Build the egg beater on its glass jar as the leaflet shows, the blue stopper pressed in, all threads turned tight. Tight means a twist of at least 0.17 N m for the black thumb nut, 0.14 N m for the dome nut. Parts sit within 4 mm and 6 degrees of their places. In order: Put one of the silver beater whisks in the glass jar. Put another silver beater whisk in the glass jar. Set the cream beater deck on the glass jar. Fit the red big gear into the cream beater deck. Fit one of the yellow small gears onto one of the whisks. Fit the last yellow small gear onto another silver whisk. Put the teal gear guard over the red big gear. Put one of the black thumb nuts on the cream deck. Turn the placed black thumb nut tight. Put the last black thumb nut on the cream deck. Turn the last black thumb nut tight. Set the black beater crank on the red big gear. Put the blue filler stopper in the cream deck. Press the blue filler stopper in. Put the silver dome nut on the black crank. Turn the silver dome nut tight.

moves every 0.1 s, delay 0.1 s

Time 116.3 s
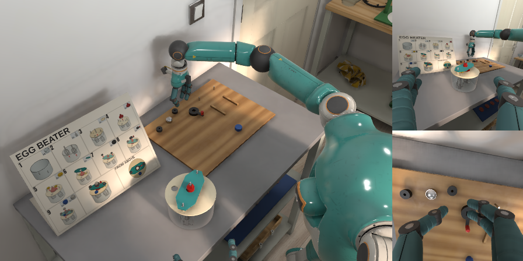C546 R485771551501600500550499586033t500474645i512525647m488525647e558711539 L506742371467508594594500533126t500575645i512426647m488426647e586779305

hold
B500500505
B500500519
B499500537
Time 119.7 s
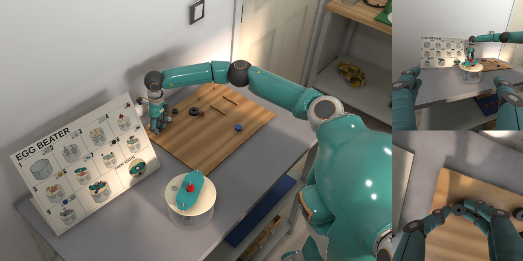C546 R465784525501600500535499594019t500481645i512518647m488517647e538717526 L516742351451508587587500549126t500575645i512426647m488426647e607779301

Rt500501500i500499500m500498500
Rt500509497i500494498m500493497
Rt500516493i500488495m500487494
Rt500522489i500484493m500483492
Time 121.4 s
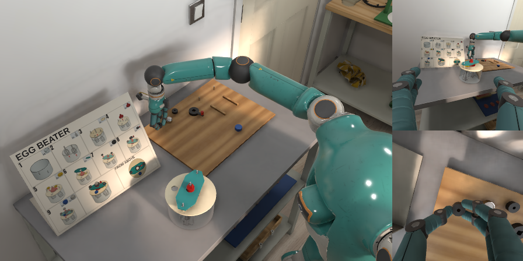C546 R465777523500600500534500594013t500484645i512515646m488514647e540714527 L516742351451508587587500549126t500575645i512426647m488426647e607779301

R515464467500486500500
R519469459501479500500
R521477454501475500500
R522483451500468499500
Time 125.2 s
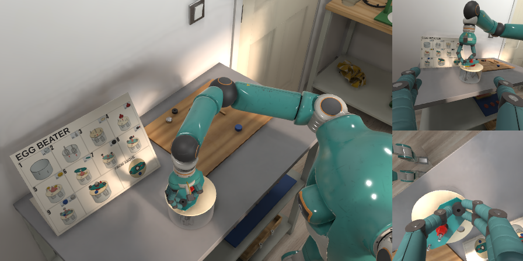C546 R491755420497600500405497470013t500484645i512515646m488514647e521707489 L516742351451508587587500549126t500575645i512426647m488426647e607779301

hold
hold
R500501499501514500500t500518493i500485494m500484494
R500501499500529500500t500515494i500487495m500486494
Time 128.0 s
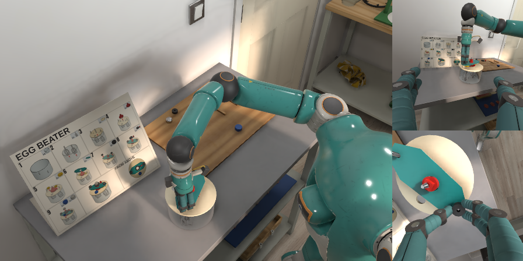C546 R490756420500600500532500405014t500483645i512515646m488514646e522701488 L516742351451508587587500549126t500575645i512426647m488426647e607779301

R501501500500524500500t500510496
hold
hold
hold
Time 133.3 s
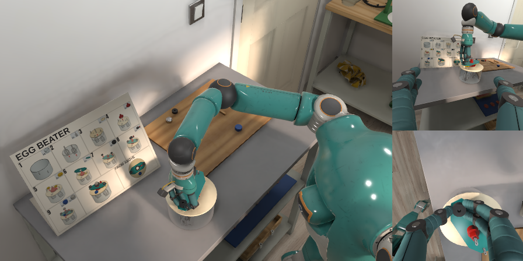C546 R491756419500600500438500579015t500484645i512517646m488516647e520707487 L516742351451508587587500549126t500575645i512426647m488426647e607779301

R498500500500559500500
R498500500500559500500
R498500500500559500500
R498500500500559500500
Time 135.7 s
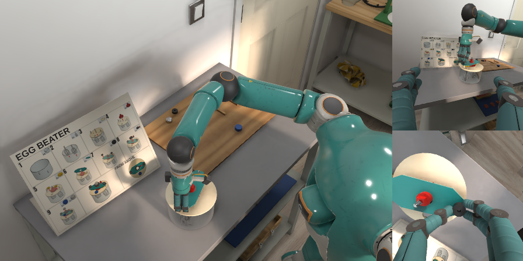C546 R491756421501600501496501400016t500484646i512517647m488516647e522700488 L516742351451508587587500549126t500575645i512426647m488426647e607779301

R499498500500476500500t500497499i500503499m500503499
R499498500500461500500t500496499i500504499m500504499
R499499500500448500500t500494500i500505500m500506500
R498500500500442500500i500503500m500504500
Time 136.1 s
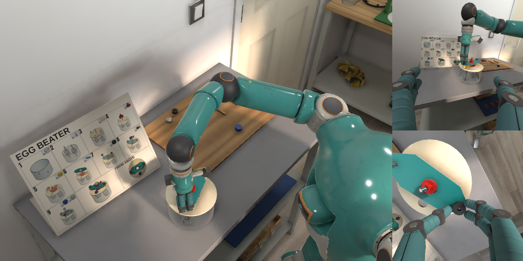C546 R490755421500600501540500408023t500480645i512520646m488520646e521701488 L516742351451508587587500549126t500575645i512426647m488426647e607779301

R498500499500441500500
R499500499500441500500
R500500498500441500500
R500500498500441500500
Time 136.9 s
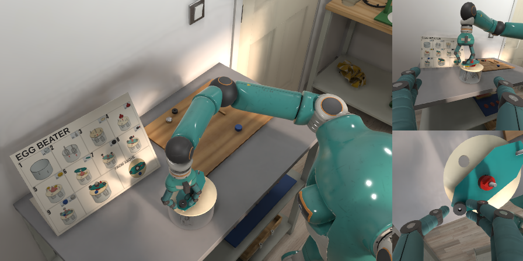C546 R490755419500600500584499555029t500476645i512523646m488523647e521705487 L516742351451508587587500549126t500575645i512426647m488426647e607779301

R501500500500441500500e500499501
R502500500500441500500
R502500500500441500500
R502500500500441500500
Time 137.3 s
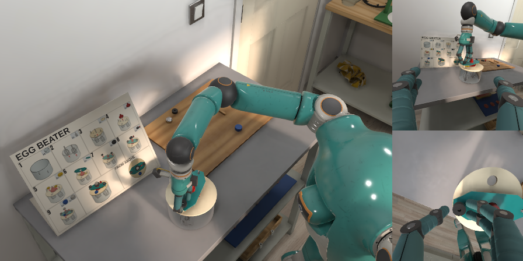C546 R491755419500600500512499599029t500476645i512523646m488523647e520705487 L516742351451508587587500549126t500575645i512426647m488426647e607779301

R502500500500441500500
R502500501500441500500
R501500501499441500500
R501500502499441500500
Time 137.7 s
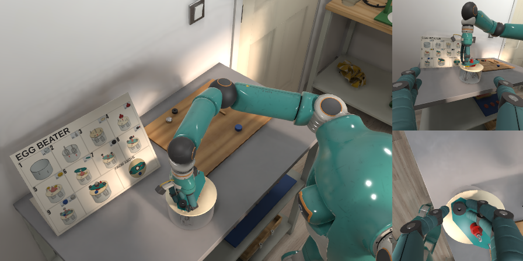C546 R491755419500600501432500573029t500476645i512523646m488523647e520707487 L516742351451508587587500549126t500575645i512426647m488426647e607779301

R500500502500441500500
R500500502500441500500
R500500501500441500500
R499501502500441500500
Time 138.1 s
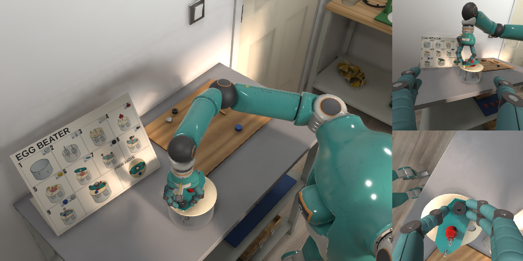C546 R492755420501600500400501495029t500476645i512523646m488523647e520708488 L516742351451508587587500549126t500575645i512426647m488426647e607779301

R499501502500442500500
R499501501500448500500
R499501500500458500500e501498500
R500501500500475500500
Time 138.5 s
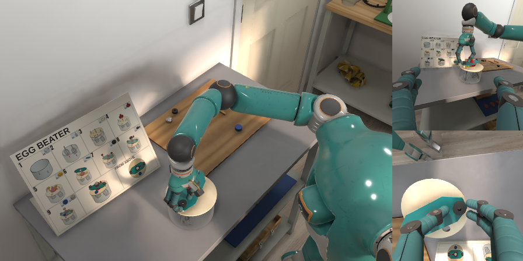C546 R491756421501600500434501425029t500476645i512523646m488523647e520709488 L516742351451508587587500549126t500575645i512426647m488426647e607779301

hold
hold
R499500500500500500500
hold
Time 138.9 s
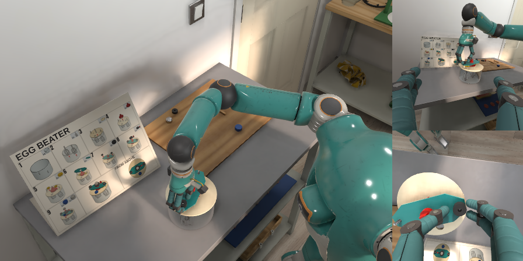C546 R491756421501600500445501416029t500476645i512523646m488523647e521709488 L516742351451508587587500549126t500575645i512426647m488426647e607779301

R500500500
Rt500504500i500497500m500496500
R501500500t500505500i500496500m500495500
R501500500500502500500
R501501499500514500500t500505500i500496500m500495500
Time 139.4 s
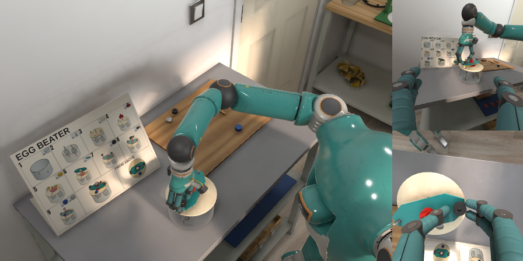C546 R491756421501600500446501416024t500479645i512521646m488520647e521709488 L516742351451508587587500549126t500575645i512426647m488426647e607779301

R501501499500529500500t500505500i500496500m500499500
R501501499500544500500t500505500i500496500m500501500
R501500499500554500500t500505500i500501500m500501500
R501500499501558500500t500503499i500499500m500495499
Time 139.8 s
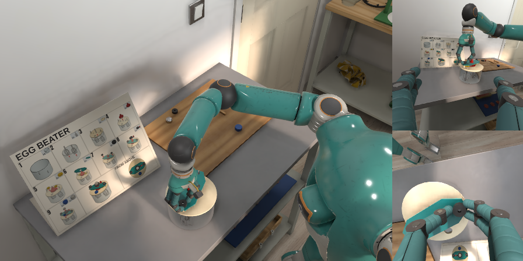C546 R492756420501600500418501443017t500484646i512517646m488519647e521709488 L516742351451508587587500549126t500575645i512426647m488426647e607779301

R500500499501559500500t500506497i500495498m500492498
R500500498500559500500i500493498
R500500498500559500500t500507497i500492498m500492498
R500500499500559500500
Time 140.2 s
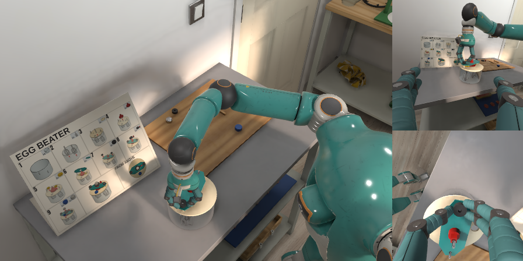C546 R492756420501600501403500526015t500485645i512517646m488518647e520708488 L516742351451508587587500549126t500575645i512426647m488426647e607779301

R499500499500559500500
R499500499500559500500t500509497i500493498m500492498
R499500499500559500500t500510496i500492497m500492497
R499500500500559500500
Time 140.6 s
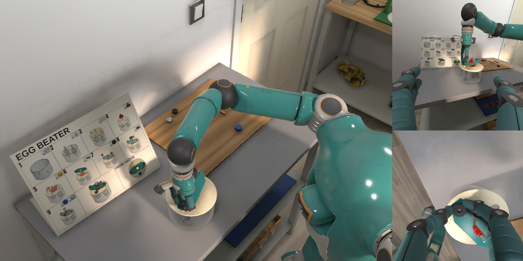C546 R491756419501600501457500590015t500485645i512516646m488517647e520707487 L516742351451508587587500549126t500575645i512426647m488426647e607779301

R499500500500559500500
R499500500500559500500e500494500
R499500500500559500500
R499500501500559500500
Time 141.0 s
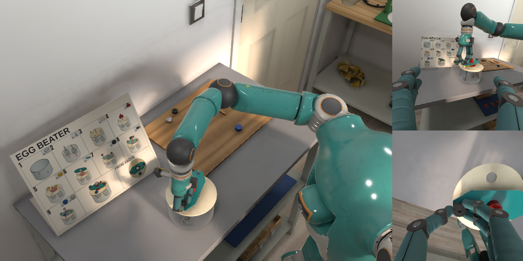C546 R491756419501600500541499591014t500485645i512516646m488517647e521706487 L516742351451508587587500549126t500575645i512426647m488426647e607779301

R499500501500559500500
R499500501500559500500
R499500501500559500500
R500500502500559500500
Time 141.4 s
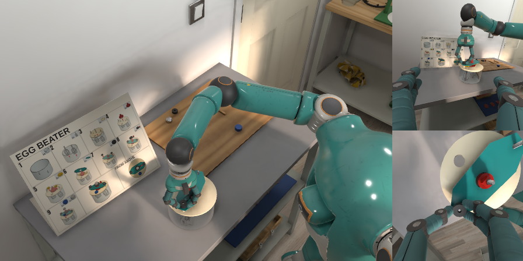C546 R490756420501600500596499527014t500485645i512516646m488517646e521705487 L516742351451508587587500549126t500575645i512426647m488426647e607779301

R500500502500559500500
R500500502500558500500
R501500502500559500500t500507497i500495498m500494498
R501500502500559500500
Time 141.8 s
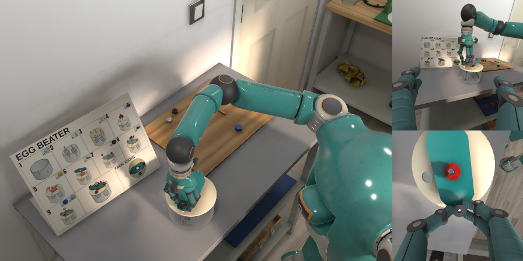C546 R490756420500600500583500444014t500485645i512516646m488517646e521704488 L516742351451508587587500549126t500575645i512426647m488426647e607779301

R501500501500558500500t500508497i500494498
R501500501500552500500t500507497i500495498
R502500500500543500500e501494500
R501500500500525500500
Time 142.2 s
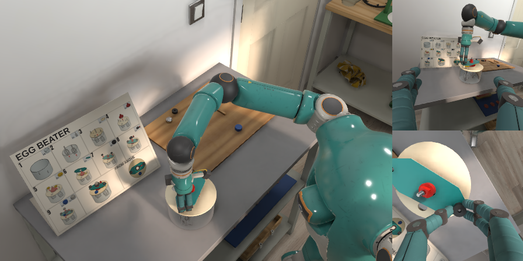C546 R491756421500600500515500401015t500485645i512516646m488517647e521702489 L516742351451508587587500549126t500575645i512426647m488426647e607779301

hold
hold
hold
R500500500500498500500t500504499i500497500m500497500
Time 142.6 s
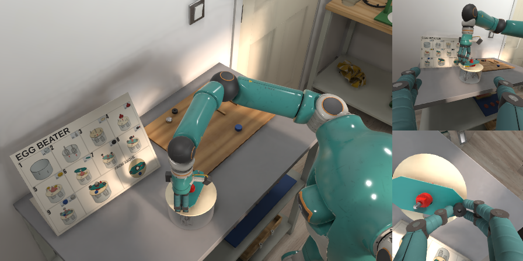C546 R491756421500600500493500400015t500485645i512516646m488517647e522701489 L516742351451508587587500549126t500575645i512426647m488426647e607779301

R500499500500494500500t500500501i500499500m500499500
R500499500500486500500t500498500i500501500m500502500
R499498500500476499500t500497500i500503500m500503500
R498498500500461499500t500496499i500504499m500504499
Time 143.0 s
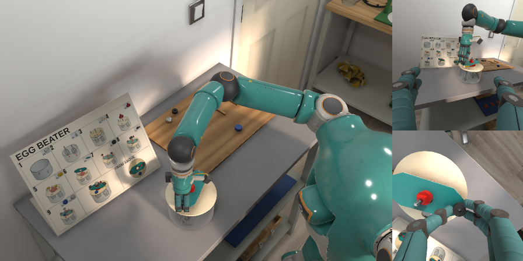C546 R491756421500600500503500400017t500483646i512517646m488518647e522701489 L516742351451508587587500549126t500575645i512426647m488426647e607779301

R498499499500448500500t500494500i500506500m500505500
R498500499500442500500m500503500
R499500498500441500500t500496500i500502500
R499500498500441500500
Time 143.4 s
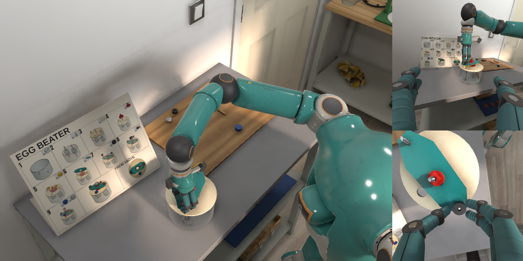C546 R490756421501600500567500426027t500478645i512523646m488522647e521703488 L516742351451508587587500549126t500575645i512426647m488426647e607779301

R499500498500441500500
R500500499500441500500
R500500498500441500500i500500501
R501500498500441500500
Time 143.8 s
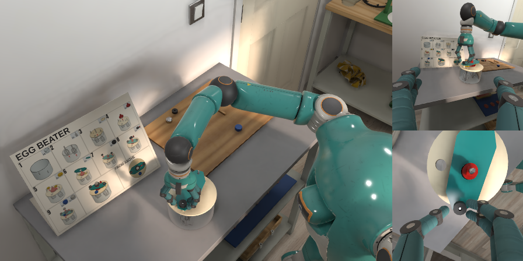C546 R490756420501600501600499503029t500476645i512523646m488522647e521704487 L516742351451508587587500549126t500575645i512426647m488426647e607779301

R501500498500441500500
R501500499500441501500
R501500499500441501500e500499501
R502500500500441500500
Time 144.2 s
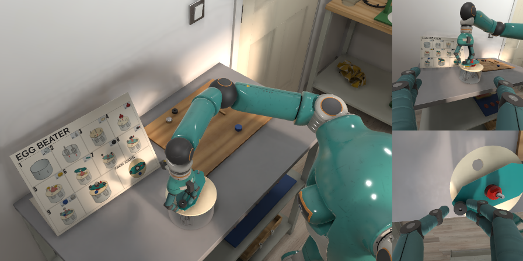C546 R490756419500600501562499579029t500476645i512523647m488522647e520706486 L516742351451508587587500549126t500575645i512426647m488426647e607779301

R502500500500441500500
R502500501500441500500
R502500501500441500500
R502500501500441500500
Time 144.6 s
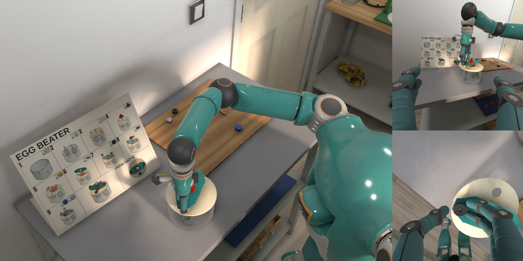C546 R491756419500600500480500598029t500476645i512523647m488522647e520706487 L516742351451508587587500549126t500575645i512426647m488426647e607779301

R501500501500441500500
R501500501500441500500
R501500502500441500500
R500500502500441500500
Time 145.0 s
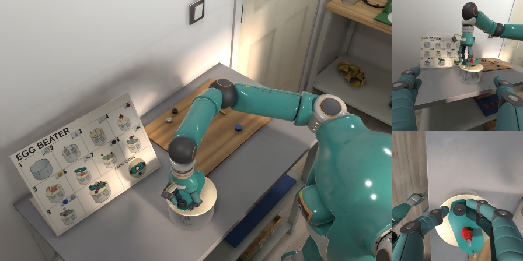C546 R491756420500600500412500547029t500476645i512523647m488522647e520708488 L516742351451508587587500549126t500575645i512426647m488426647e607779301

R499500502500441500500
R499501501500441500500
R499501501500442500500
R499501501500448500500
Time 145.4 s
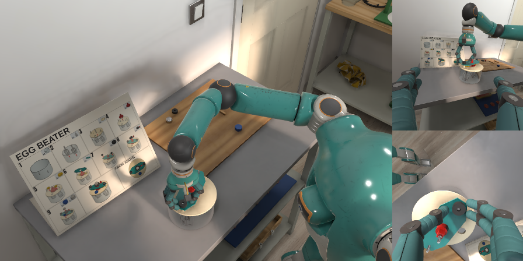C546 R491756420500600500407500463029t500476645i512523647m488522647e520709488 L516742351451508587587500549126t500575645i512426647m488426647e607779301

R499501501500457500500e501498500
R500501501500475500500
R500500500500491500500
hold
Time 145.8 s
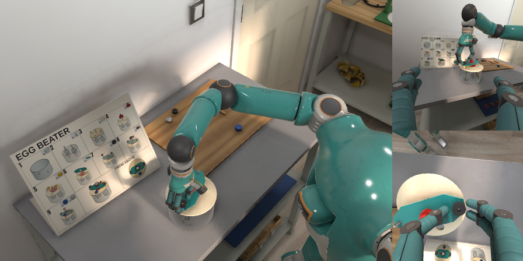C546 R491756421500600500445500417029t500476645i512523647m488522647e521709488 L516741351451508587587500549126t500575645i512426647m488426647e607779301

hold
hold
hold
Rt500505500i500494500m500495500
hold
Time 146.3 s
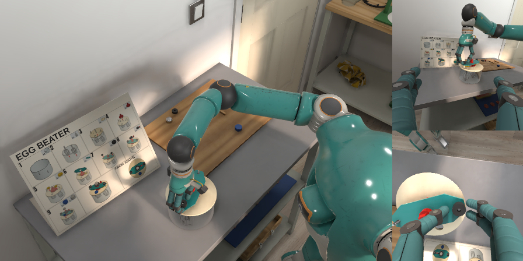C546 R491756421501600500446500416029t500476645i512523647m488522647e521709488 L516742351451508587587500549126t500575645i512426647m488426647e607779301

R500500501i500494500m500495500
Rt500505500i500494500m500494500
Rt500505500i500497500m500494500
Ri500499499m500499499
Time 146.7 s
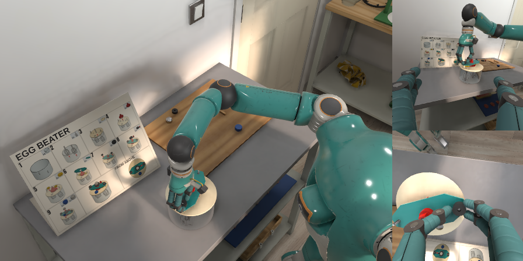C546 R491756421501600500446500416018t500482645i512518648m488517647e521709489 L516742351451508587587500549126t500575645i512426647m488426647e607779301

Rt500501500i500496499m500497499
Rt500505498i500493498m500495498
Rt500508496i500489496m500491497
Rt500510496i500489496m500490497
R501500500500508500500t500510496i500489496m500490497
R501500500500521500500
R501500500500536500500
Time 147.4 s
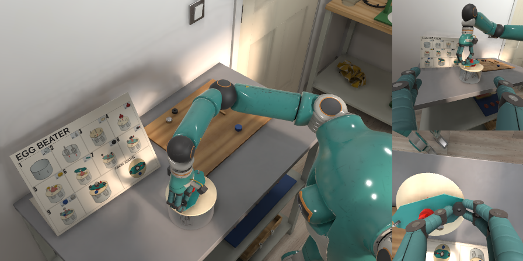C546 R491756421501600500442500419014t500484645i512516647m488515647e521709489 L516742351451508587587500549126t500575645i512426647m488426647e607779301

R501500499501549500500
R501500499501556500500
R501500498501559500500
R501500498500559500500
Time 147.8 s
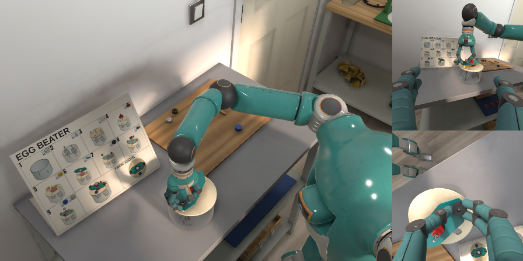C546 R491756420500600500404501471014t500484645i512516647m488515647e521708488 L516742351451508587587500549126t500575645i512426647m488426647e607779301

R500500498500559500500
R499500499500559500500
R499500498500559500500
R499500498500559500500
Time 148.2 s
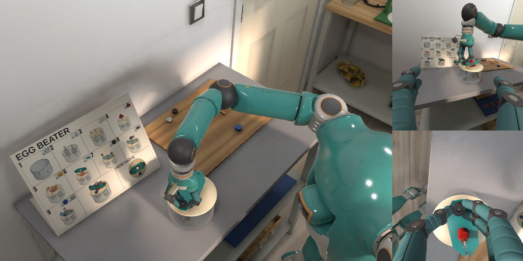C546 R491756420501600501416500555014t500484645i512515647m488515647e520708487 L516742351451508587587500549126t500575645i512426647m488426647e607779301

R498500499500559500500
R498500499500559500500
R498500499500559500500
R498500500500559500500e500494500
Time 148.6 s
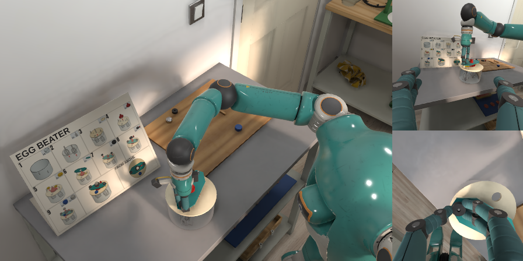C546 R491756419501600500488500599014t500484645i512516647m488515647e520707487 L516742351451508587587500549126t500575645i512426647m488426647e607779301

R498500500500559500500
R498500501500559500500
R498500501500559500500
R499500502500559500500
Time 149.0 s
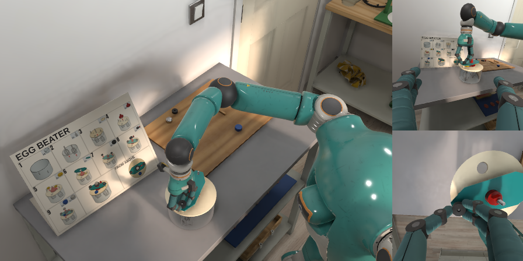C546 R490756419501600500568499573014t500484645i512515647m488515647e521705487 L516742351451508587587500549126t500575645i512426647m488426647e607779301

R500500502500559500500
R500500502500559500500
R500500502500559500500
R501500502500559500500
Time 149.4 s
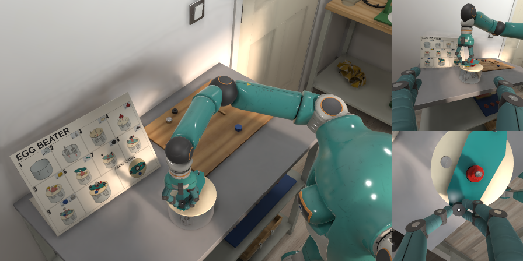C546 R490756420500600500600500495014t500484645i512515647m488515647e521704488 L516742351451508587587500549126t500575645i512426647m488426647e607779301

R501500502500559499500
R501500501500559499500
R501500501500559500500i500491497m500492497
R502500501500555500500
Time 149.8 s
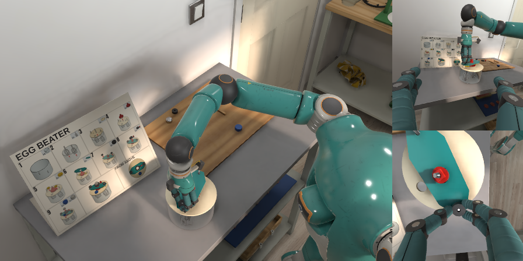C546 R490756421501600500561500421014t500484645i512515647m488515647e521703488 L516742351451508587587500549126t500575645i512426647m488426647e607779301

R502500501500549500500
R502500501500535500500
R501500501500516500500
hold
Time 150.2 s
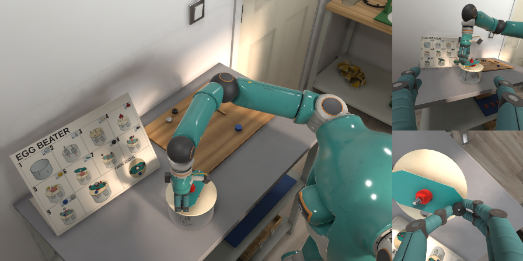C546 R490756421500600500496500400014t500484645i512516647m488515647e521702489 L516742351451508587587500549126t500575645i512426647m488426647e607779301

hold
hold
R501500500500497500500t500505498i500495499m500496499
R501500500500493500500t500501500i500499500m500499500
R500499501501486499500t500498500i500501500m500502500
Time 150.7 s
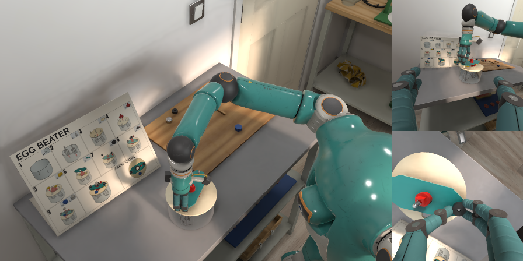C546 R490756421500600500494500400014t500484645i512516647m488515647e521702489 L516742351451508587587500549126t500575645i512426647m488426647e607779301

R500499501501477499500t500497500i500503500m500503500
R500499500500463500500t500496499i500503499m500503499e500499499
R499499500500452500500t500494500i500505499m500506499
R499499500500446500500i500505499m500506499
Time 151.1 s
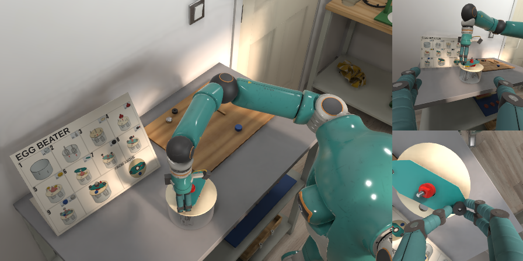C546 R490756421500600500528500404021t500481645i512520648m488518647e521702489 L516742351451508587587500549126t500575645i512426647m488426647e607779301

R499500499501445500500i500504499
R498500499500445500500i500501499m500502500
R499500498500445500500i500499500
R500500498500445500500m500499500
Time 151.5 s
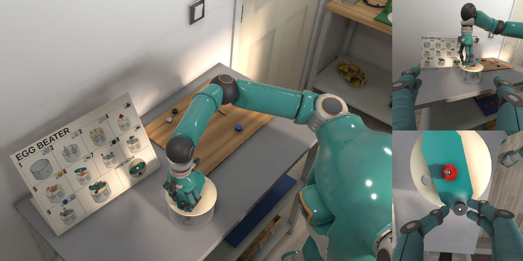C546 R490756421500600501588500453030t500477645i512524646m488524646e521703488 L516742351451508587587500549126t500575645i512426647m488426647e607779301

R500500498500445500500
R500500499500445500500
R501500499500445500500
R501500498500445500500
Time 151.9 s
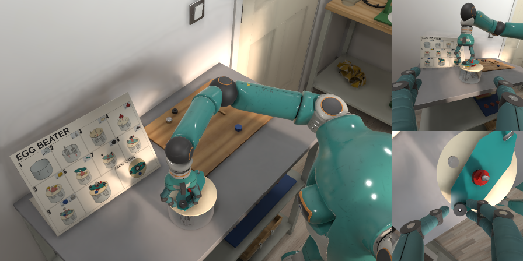C546 R490756420500600501595500532029t500477645i512523646m488523646e521705487 L516742351451508587587500549126t500575645i512426647m488426647e607779301

R501500498500445500500
R501500499500445500500
R502500500500445500500
R502500500499445500500
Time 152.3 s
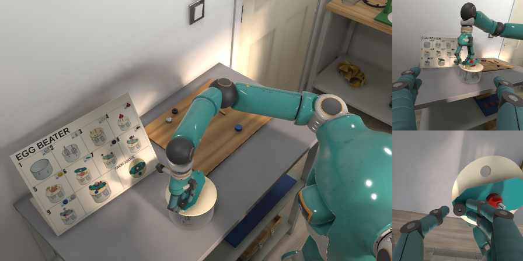C546 R490756419500600501542499591029t500477645i512523646m488523646e520706487 L516742351451508587587500549126t500575645i512426647m488426647e607779301

R502500501499445500500e501499503
R502500501500445500500
R501500501500445501500
R501501501500445500500
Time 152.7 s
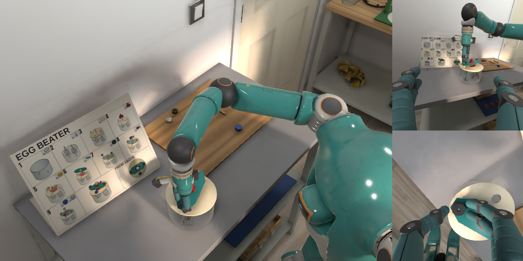C546 R491756420500600500463500593029t500477645i512523646m488523646e521706488 L516742351451508587587500549126t500575645i512426647m488426647e607779301

R501500501500446500500
R501500501500445500500
R500500501500445500500
R500500502500445500500
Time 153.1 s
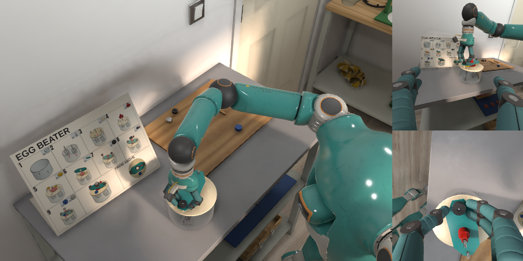C546 R492756420501600500407501538029t500477645i512523646m488523646e521708488 L516742351451508587587500549126t500575645i512426647m488426647e607779301

R500500502500445500500
R499501502500445500500
R499501501500446500500
R499501501500452500500
